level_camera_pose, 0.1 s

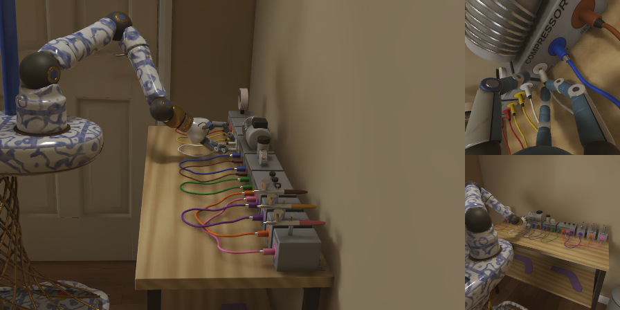R 15 614 1724, 83 51 24, -50 86 -13, 22, tips 0 -32 147, 7 11 146, -7 11 146. Base. Camera 660, 2 35 94, 100 -6 0
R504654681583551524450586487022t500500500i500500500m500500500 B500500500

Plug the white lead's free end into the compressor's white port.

R505653681582551526451586486012i498485498m502486499
